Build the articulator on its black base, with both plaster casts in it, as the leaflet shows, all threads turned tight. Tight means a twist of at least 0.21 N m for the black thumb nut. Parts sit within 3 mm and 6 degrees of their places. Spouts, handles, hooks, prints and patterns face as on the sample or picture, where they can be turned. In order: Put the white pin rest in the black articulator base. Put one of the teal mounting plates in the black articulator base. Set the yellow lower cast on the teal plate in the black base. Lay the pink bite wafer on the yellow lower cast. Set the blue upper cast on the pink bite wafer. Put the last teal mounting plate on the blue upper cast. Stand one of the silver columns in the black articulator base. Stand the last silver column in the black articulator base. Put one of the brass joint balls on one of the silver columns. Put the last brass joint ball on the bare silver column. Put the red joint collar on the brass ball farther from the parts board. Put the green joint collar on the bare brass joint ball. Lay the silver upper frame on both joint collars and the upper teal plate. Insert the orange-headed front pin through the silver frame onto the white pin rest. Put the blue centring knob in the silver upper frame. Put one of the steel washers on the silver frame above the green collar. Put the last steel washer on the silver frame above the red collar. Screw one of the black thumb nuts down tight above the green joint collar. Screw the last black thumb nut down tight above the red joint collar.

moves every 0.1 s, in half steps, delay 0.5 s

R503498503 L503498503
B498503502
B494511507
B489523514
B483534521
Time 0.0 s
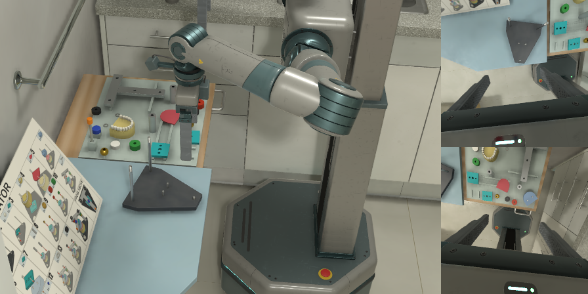C540 R497755690500600500508500600128e490691775 L489766573500600500508500600128e563707531

B478544527
B473551531
B471556534
B469558536
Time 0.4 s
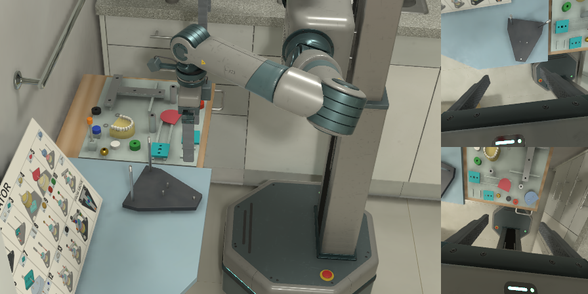C540 R498755687500600500507500600128e490691772 L492766570500600500507500600128e565707529

B469559537
B470557536
B472552533
B476546529
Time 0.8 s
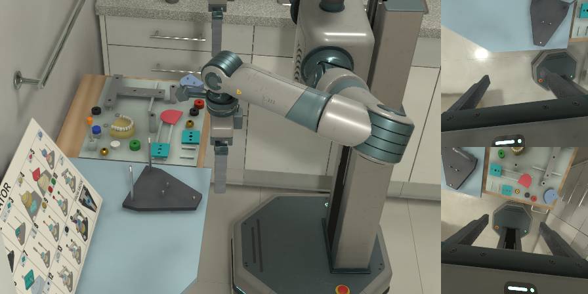C540 R507755660500600500499500600128e491691747 L510766543500600500499500600128e584708511

R499500507 B481538524
B486528518
B492516510
hold
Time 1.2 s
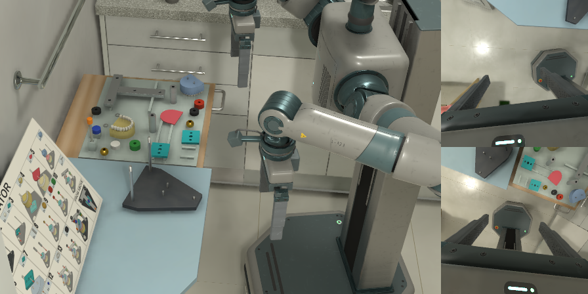C540 R522755626500600500488500599128e497691712 L537767510500600501488499599128e614707486

hold
hold
hold
hold
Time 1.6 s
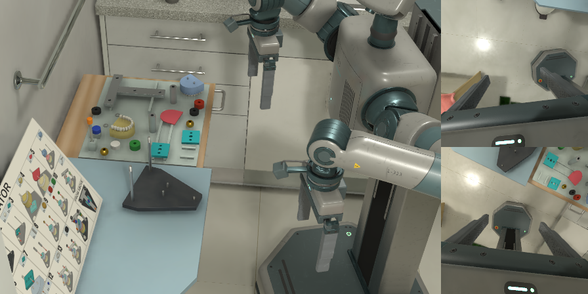C540 R533755607500600501482499598128e503692689 L555767492500600501482499598128e635707472

hold
hold
hold
R478486513
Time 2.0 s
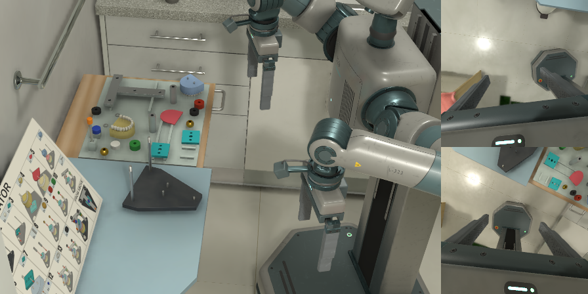C540 R532755608500600500482500598128e503692687 L555766493500600500482500598128e637707471

R455476519
R420484529500502500500
R397504538e480540551
R383524545500504500500e476550556
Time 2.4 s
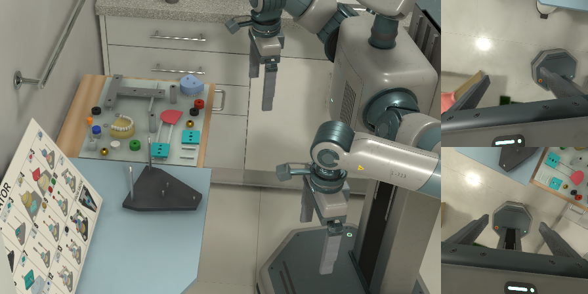C540 R533755606500600500482500598128e503691686 L556766492500600500482500598128e638707470

R379536546499504502460e477554554
R381544543499504502460e477558549
R384550543500504503460e478558544
R386554542502504501460e479558537
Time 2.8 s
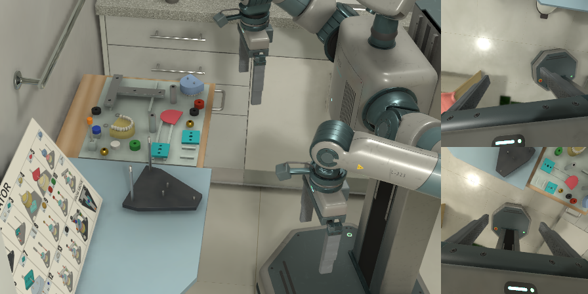C540 R524752609500600500482500598128e502693690 L556766492500600500482500598128e637707471

R387558543500502503460e481558534
R387560543500502503488e482558530
R388564541500502503500e484558525
R391566541499504502500e485556521
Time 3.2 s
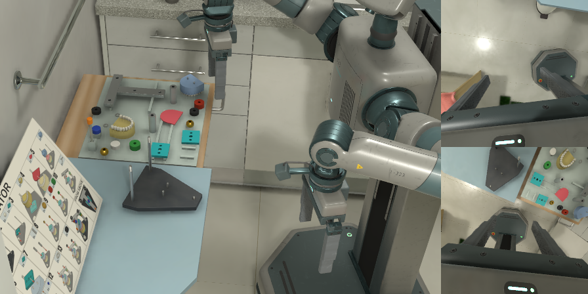C540 R503759617501600500484500599088e498702700 L555766492500600500482500598128e637707471

R394570538e485554514
R394572538499504502500
R397576538
R399580538500504503500
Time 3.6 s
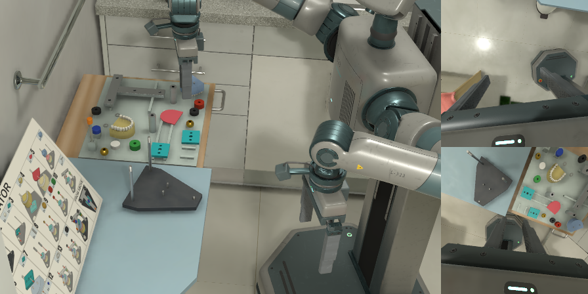C540 R483769623501600500486500599040e495712706 L556766492500600500482500598128e638708470

R404584536
R406590533500504503500
R412594530
R420602529
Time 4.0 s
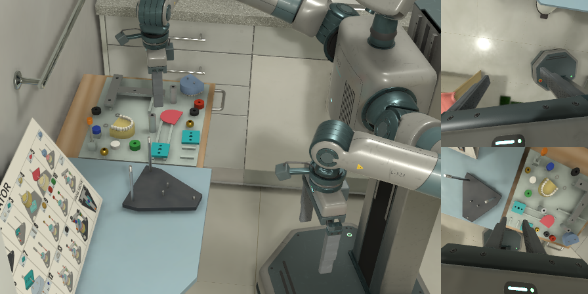C540 R465781630501600500488500599040e493722710 L556766492500600500482500598128e638708470

R430604524500502503500
R446600520499504502500e490552484
R463590513
R478570507
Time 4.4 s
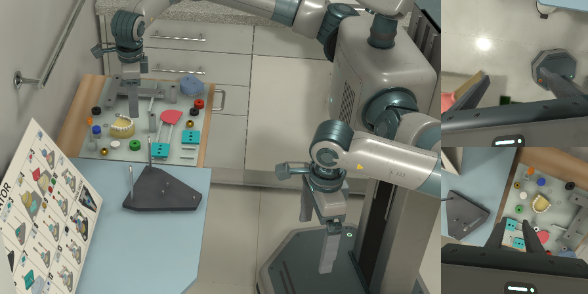C540 R448796636501600500490500599040e490731710 L556766492500600500482500598128e638708471

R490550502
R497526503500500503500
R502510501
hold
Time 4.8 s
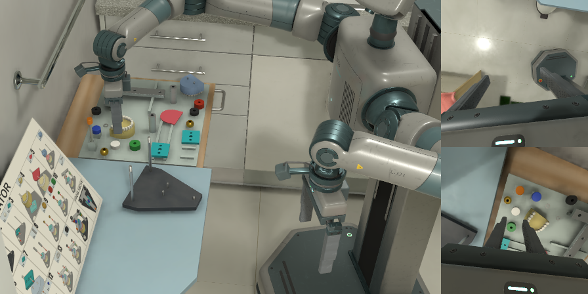C540 R436813640501600500491500600040e488742708 L555766492500600500482500598128e638708471

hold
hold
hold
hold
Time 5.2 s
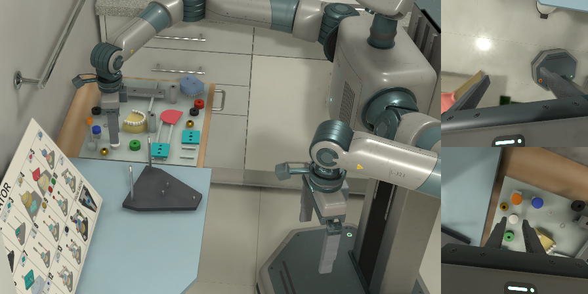C540 R434822640500600500492500600040e487747707 L556766492500600500482500598128e638708470

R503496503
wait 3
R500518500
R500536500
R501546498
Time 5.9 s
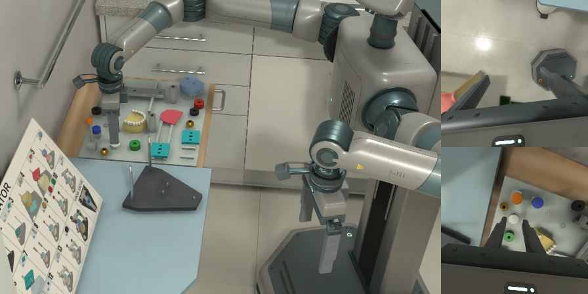C540 R434822640500600500492500600040e488747707 L556766492500600500482500598128e638708470

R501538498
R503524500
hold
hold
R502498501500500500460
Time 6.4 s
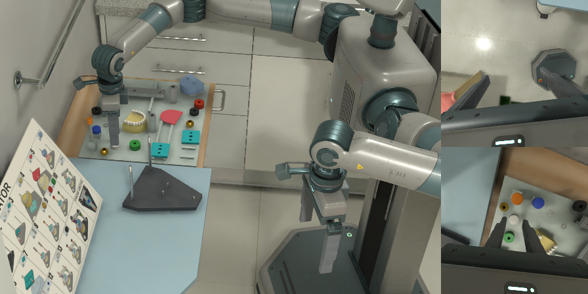C540 R434824640500600500492500600040e487748706 L556766492500600500482500598128e638708470

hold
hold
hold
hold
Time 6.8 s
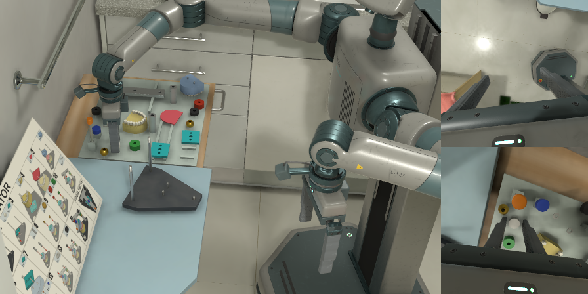C540 R434830640500600500492500600040e487751706 L555766492500600500482500598128e638708470

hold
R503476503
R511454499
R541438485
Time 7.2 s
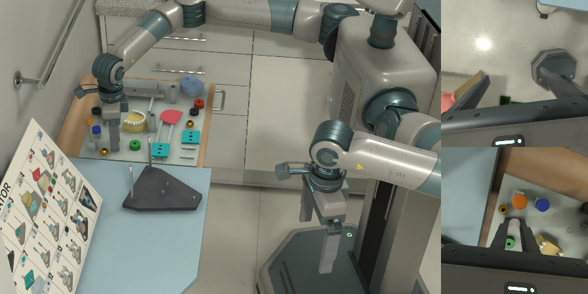C540 R434830640500600500492500600027e487751706 L556766492500600500482500598128e638708470

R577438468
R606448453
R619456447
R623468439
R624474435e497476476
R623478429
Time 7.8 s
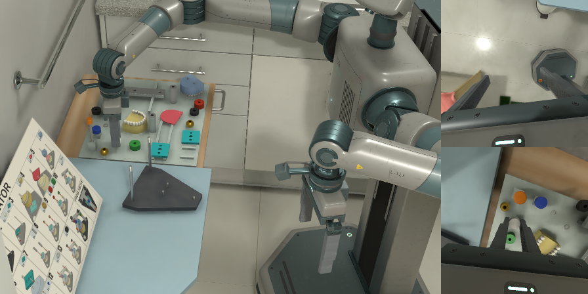C540 R436824639500600500492500600027e488748707 L555766492500600500482500598128e638708470

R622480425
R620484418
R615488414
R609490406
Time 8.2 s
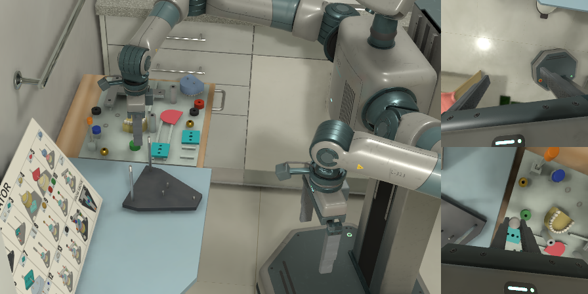C540 R455816630499600500492500600027e488743708 L556766492500600500482500598128e638708470

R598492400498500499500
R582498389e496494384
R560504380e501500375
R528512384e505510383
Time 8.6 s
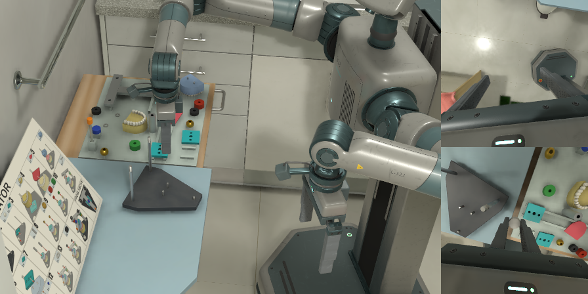C540 R475813617499600500492500600027e487739701 L556766492500600500482500598128e638708471

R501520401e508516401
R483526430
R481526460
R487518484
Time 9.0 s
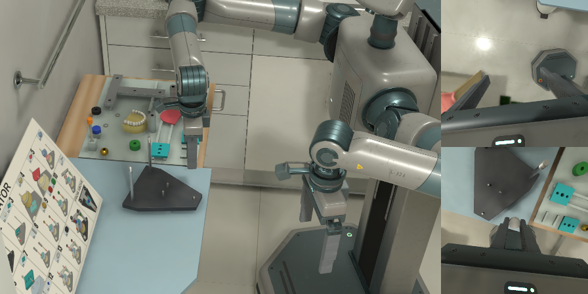C540 R492812600500600500492500600027e486737685 L556766492500600500482500598128e637707471

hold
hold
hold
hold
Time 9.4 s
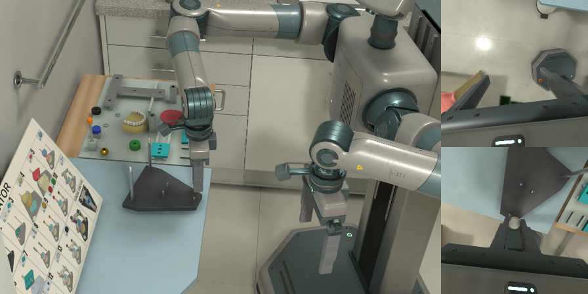C540 R494815582501600500492500600027e487739667 L556767492500600500482500598128e637707471

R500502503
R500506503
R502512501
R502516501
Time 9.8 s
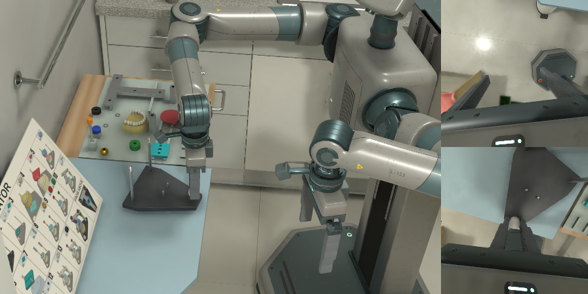C540 R493817580500600500492500600027e487741665 L556766492500600500482500598128e637707471

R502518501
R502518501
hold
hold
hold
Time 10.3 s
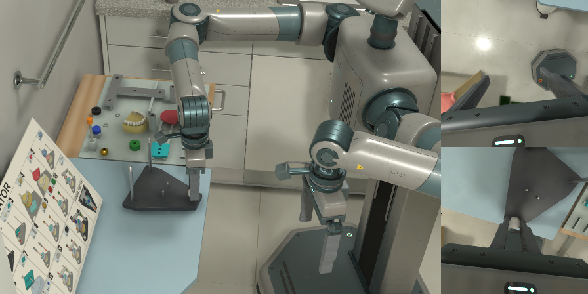C540 R492818580500600500492500600027e487741665 L556766492500600500482500598128e637707471

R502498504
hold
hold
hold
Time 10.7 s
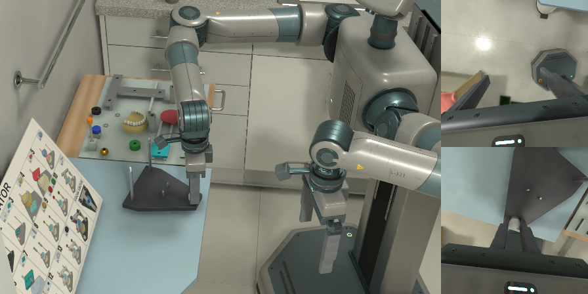C540 R493822580500600500492500600027e487743664 L556766492500600500482500598128e637707471

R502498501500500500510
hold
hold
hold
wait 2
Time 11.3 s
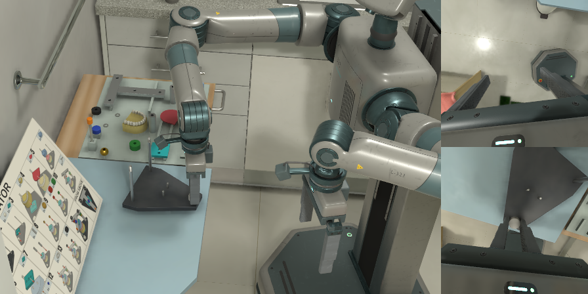C540 R493822580500600500492500600027e487744664 L556766492500600500482500598128e637707471

R499466507
R493438518
R477430551500504500500
R462450588500508500500
R447474618500510500500
R442492629500512500531
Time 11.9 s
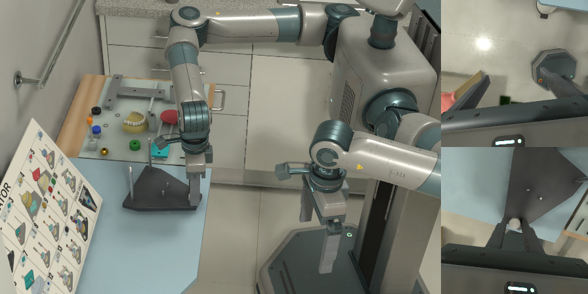C540 R493822580500600500492500600037e487744664 L556766492500600500482500598128e637707471

R441506631500512500500
R442516629500512500500
R441522628500512500500e510516614
R442528627500512500500e516516611
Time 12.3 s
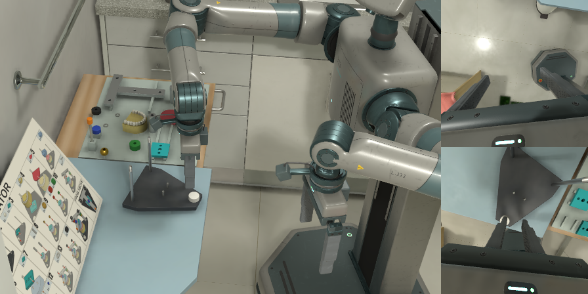C540 R488812589500600500495500600037e486738672 L556767492500600500482500598128e637707471

R448534616500512500500e518518596
R457538600500510500500
R469538571
R479532546502504501500
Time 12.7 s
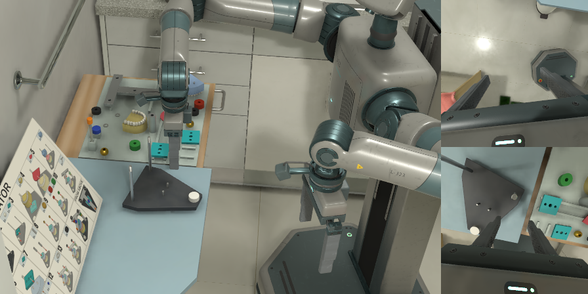C540 R478813611500600499501501600068e486739693 L556766492500600500482500598128e638708471

R492522522
hold
hold
hold
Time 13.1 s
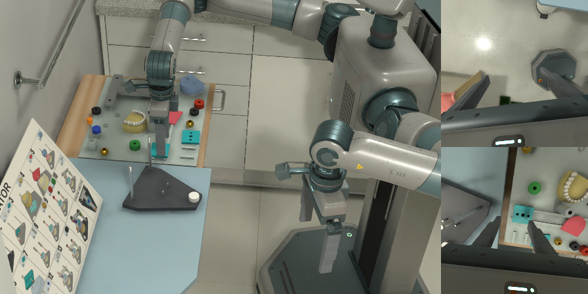C540 R469819630500600499508501600068e489742711 L556766492500600500482500598128e638708470

R500510503
R500522503
R502530504
R502526504
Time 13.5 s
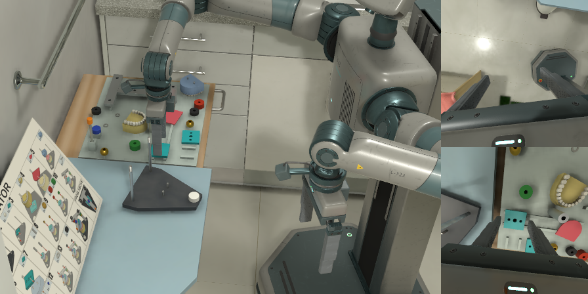C540 R467823633500600500509501600068e490745715 L556766492500600500482500598128e638708470

R502516501
R502508501
hold
hold
hold
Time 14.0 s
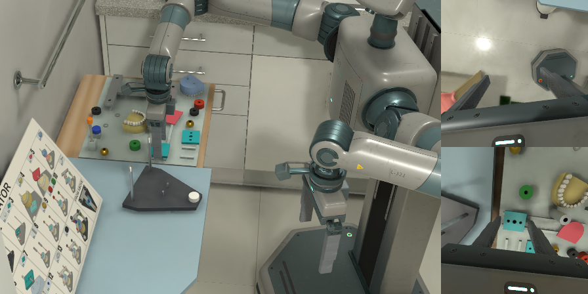C540 R467826634500600500509500600068e490747715 L556766492500600500482500598128e638708470

R500498503500500500460
R500498503500500500460
R502498501500500500460
R502498501500500500490
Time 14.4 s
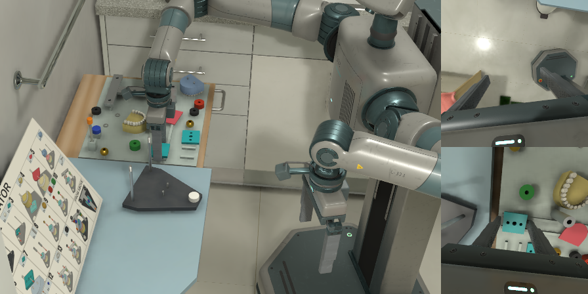C540 R467828634500600500509500600068e490748715 L556766492500600500482500598128e638708470

R502498501500500500490
R502498501500500500490
hold
hold
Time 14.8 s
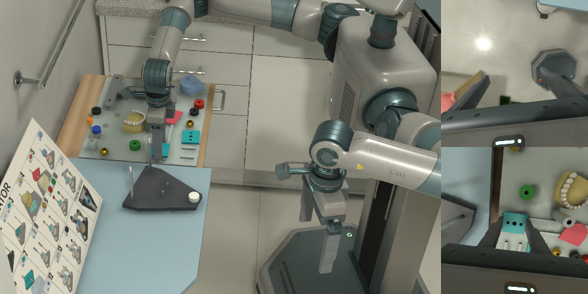C540 R467828634500600500509500600055e490748715 L556766492500600500482500598128e638708470

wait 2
R505480497
R510462488500502500500
R524442463500506500500
R538436437500510500500
R544438411500514500500e484462420
R541442396500516500500e484462405
R536452386498516499500e486466393
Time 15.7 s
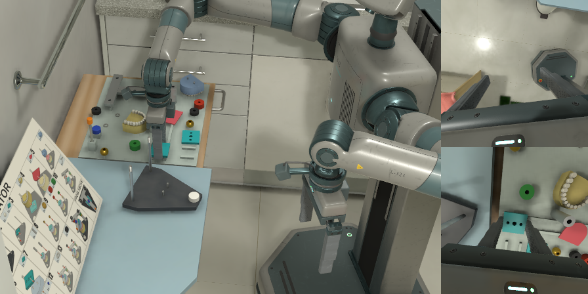C540 R467827633500600500509500600055e490748715 L555766492500600500482500598128e638708470

R525458382498516499500
R513468380498516499500
R500480379499516502500
R490500392499514502500
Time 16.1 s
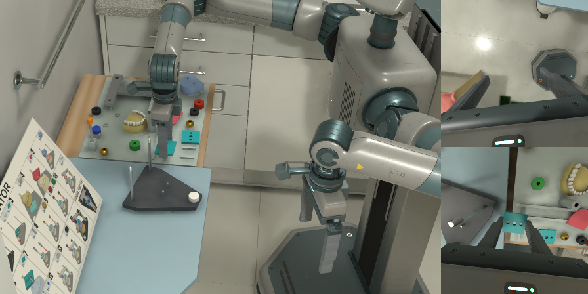C540 R473817622500600500515500599055e488742708 L556766492500600500482500598128e638708470

R483518412499512502500
R484528444499510502500
R489530472
R495522490
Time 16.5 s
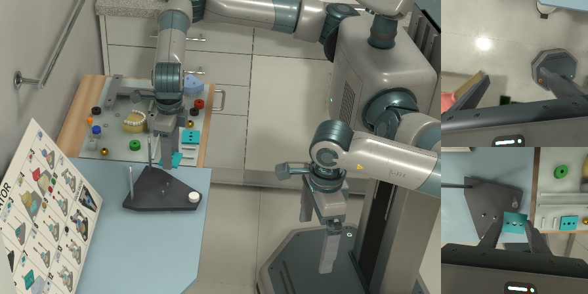C540 R476810602501600500525500597055e486737689 L556766492500600500482500598128e637707471

hold
hold
hold
R503502503
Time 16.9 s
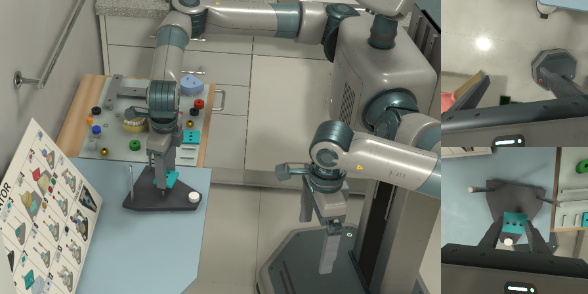C540 R474813587500600500532499595055e486739672 L555767492500600500482500598128e637707471

R504504501
R503510503
R502514501
R502520501
R502522501
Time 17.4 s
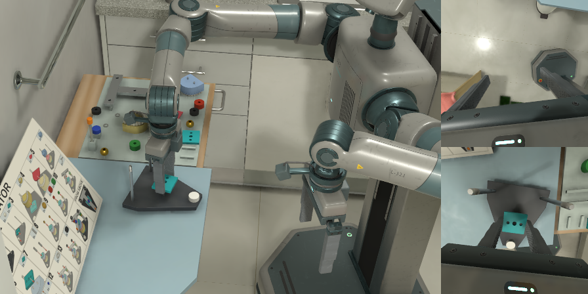C540 R473816586500600500532500595055e486741670 L556766492500600500482500598128e638707471

R503524503
R503522503
hold
R500506503499500502500
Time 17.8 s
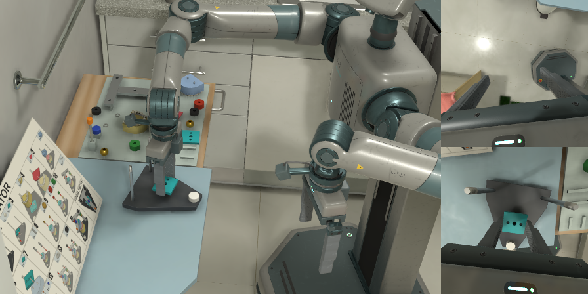C540 R473818586500600500532500595055e486742670 L556766492500600500482500598128e638707471

hold
hold
hold
hold
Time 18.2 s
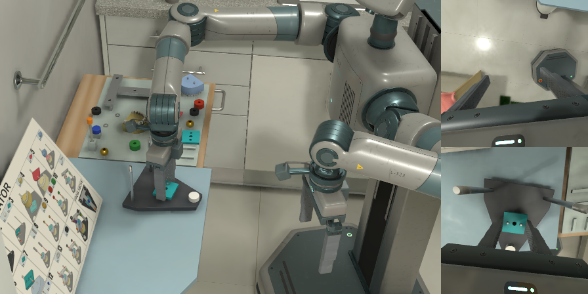C540 R474822586500600500532500595055e486744670 L556766492500600500482500598128e638707471

R502498501500500500510
hold
hold
hold
hold
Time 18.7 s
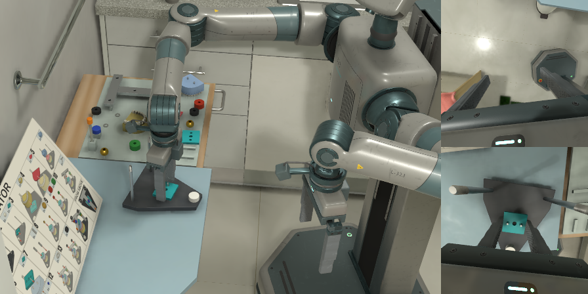C540 R473822586500600500532501595055e486745670 L556766492500600500482500598128e638707471

hold
R500464503
R502428504
R498390509
R499372517
R489368538
R482376561
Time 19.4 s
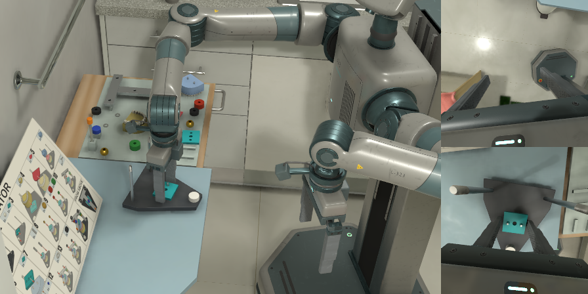C540 R473822586500600500532500595065e486745670 L556766492500600500482500598128e638707471

R472400589500502500500e507446575
R463422611500502500515e507458590
R456450625e508476602
R455472633501502498500e510492608
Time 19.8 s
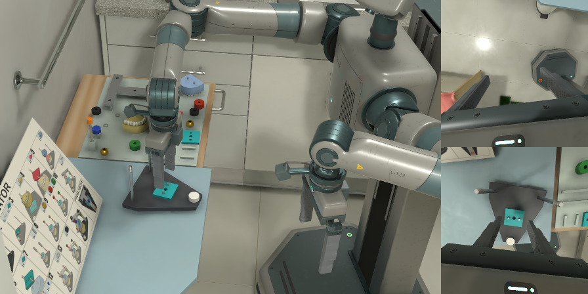C540 R473808587499600499532501595065e487736672 L556766492500600500482500598128e638707471

R453494636
R454510637501502498500
R455524635
R457534634500502500500
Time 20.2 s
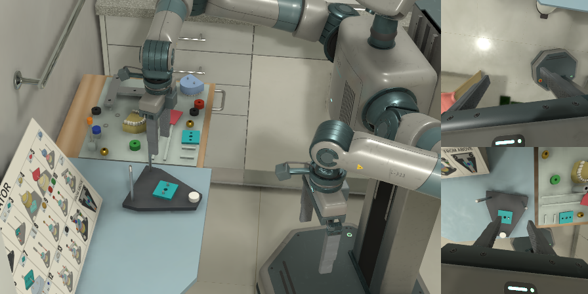C540 R469789600499600499533501594070e488726684 L556766492500600500482500598128e637707471

R456544631500502500500
R455552627
R457566621503502500500e523538578
R461574614503504500500
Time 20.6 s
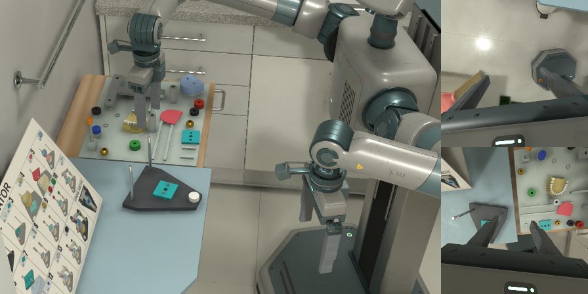C540 R460787622500600499534501594080e490726702 L556766492500600500482500598128e638708470

R469580595
R476580574
R487568546
R494550526
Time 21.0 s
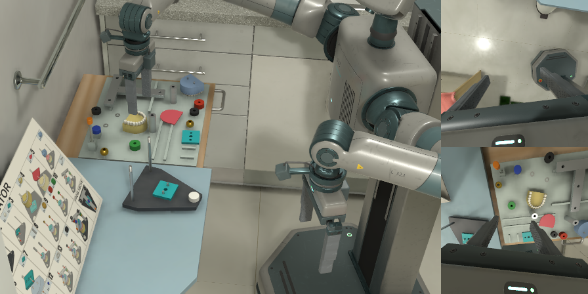C540 R453794644500600499535501594080e493732720 L556766492500600500482500598128e638708470

R498528512
hold
R502502501
hold
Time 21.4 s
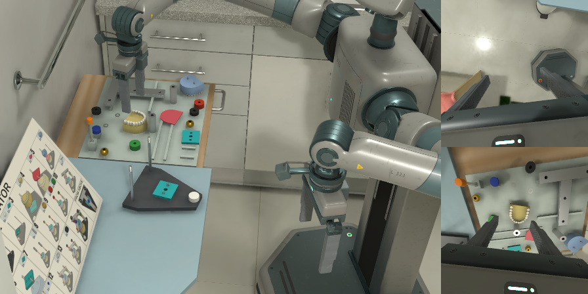C540 R446807661500600500536500593080e496739730 L556766492500600500482500598128e638708470

hold
hold
R502522501
R502544501
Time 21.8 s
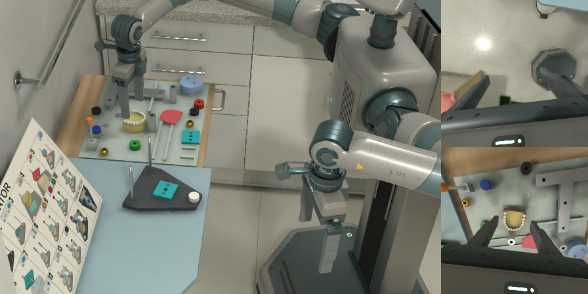C540 R445814664500600500536500593080e497743732 L555766492500600500482500598128e638708470

R502564501
R502564501
R502552501
R502540501
R502522501
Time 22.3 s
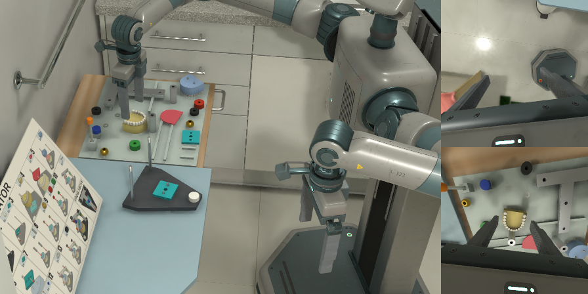C540 R445816664500600500536500593080e497743732 L556766492500600500482500598128e638708470

hold
hold
R502498501499500502460
R502498501499500502460
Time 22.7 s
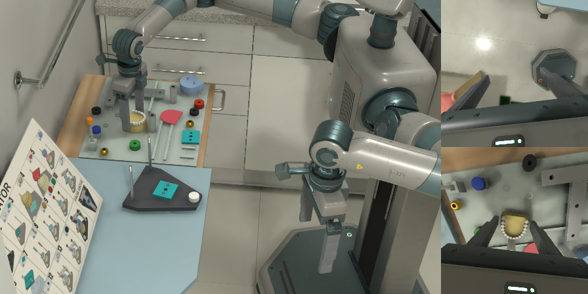C540 R445826664500600500536500593080e496749732 L555766492500600500482500598128e638708470

R502498501500500500460
R502498501500500500490
R502498501500500500490
R502498501500500500490
